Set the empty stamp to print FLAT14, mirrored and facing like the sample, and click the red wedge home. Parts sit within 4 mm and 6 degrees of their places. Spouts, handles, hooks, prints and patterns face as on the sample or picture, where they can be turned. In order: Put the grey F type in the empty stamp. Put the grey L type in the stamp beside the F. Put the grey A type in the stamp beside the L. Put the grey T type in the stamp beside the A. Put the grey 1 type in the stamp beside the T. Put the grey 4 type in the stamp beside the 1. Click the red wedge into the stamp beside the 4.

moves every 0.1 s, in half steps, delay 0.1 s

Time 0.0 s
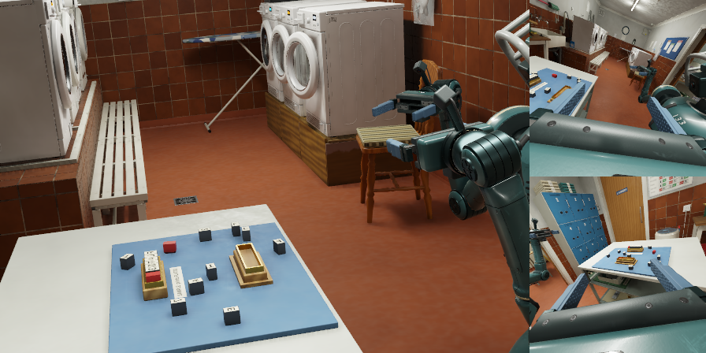C515 R572584681426508433433501574110e626653713 L561564538480507598597489521110e601630487

hold
R500496500 L500496500
R500486500e500486500 L500486500e500486500
R500472500e500474498 L500474500e502472500
R500462500e500462498 L500462500e502462500
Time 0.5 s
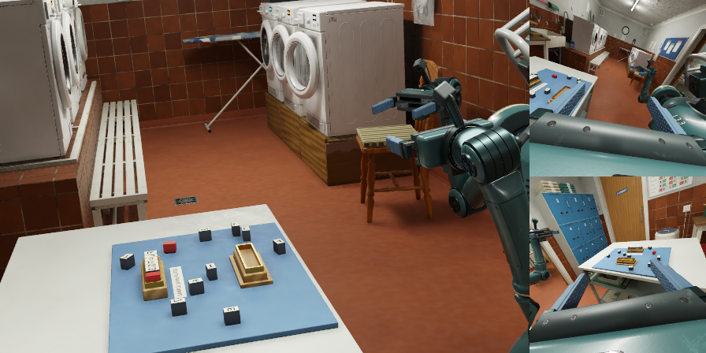C515 R572582681426508433433501574110e626651713 L561562538480507598597489521110e600628487

R500452500e499454504 L500452500e498452500
R500446500e498446510 L500446500e496446499
R500452500e499454504 L500452500e498454500
R500458500e500458500 L500458500e500458500
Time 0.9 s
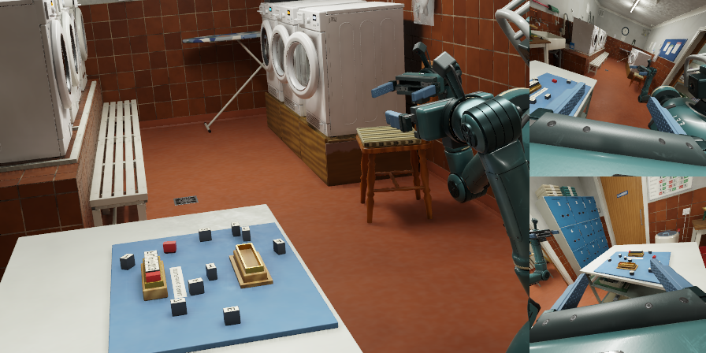C515 R572571681426508433433501574110e626641714 L561551538480507598597489521110e600618486

R500462500e500462498 L500460500e500460500
R500462500e500462500 L500460500e500460500
R500460500e500460500 L500460500e500460500
R500460500e500460500 L500460500e500462500
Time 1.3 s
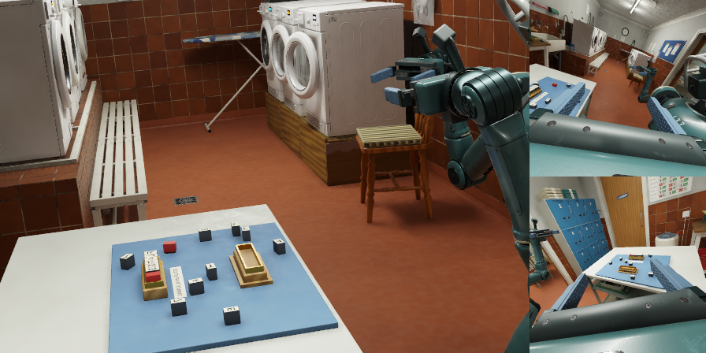C515 R572562681426508433433501574110e626632714 L561542538480507598597489521110e600609486

R500462500e500462498 L500462500e500462500
R500462500e500462498 L500462500e502462500
R500460500e500460500 L500460500e500460500
R500460500e500460500 L500460500e500460500
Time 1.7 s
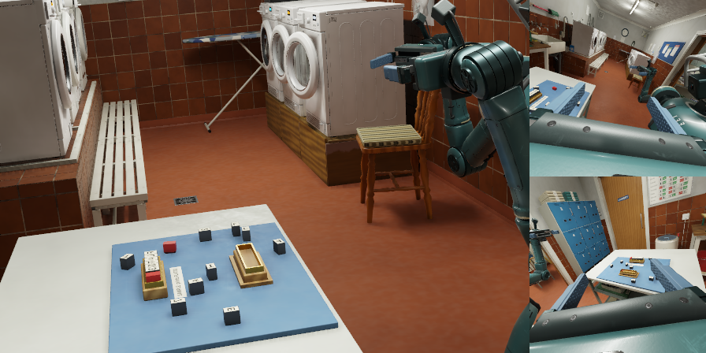C515 R572554681426508433433501574110e626623714 L561533538480507598597489521110e600601486

R500466500e501466496 L500466500e502466500
R500476500e502476488 L500476500e506474501
hold
R500498500
